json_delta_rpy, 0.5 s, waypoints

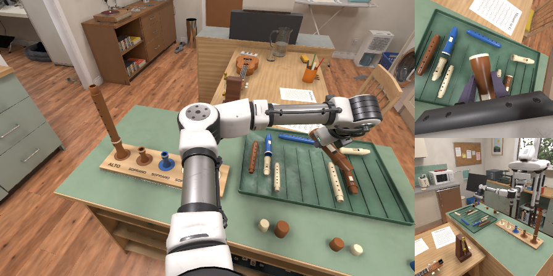R 745 -352 179, 48 -13 -87, 30 -90 30, 33. Base. Camera 253 4 645, 72 3 -69, 5 -100 0

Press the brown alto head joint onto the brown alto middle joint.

{"arm": {"position": {"x": 2.5, "y": 164.0, "z": 57.9}, "rotation": {"roll": -21.3, "pitch": 1.8, "yaw": 26.2}, "grip": 0.01}}
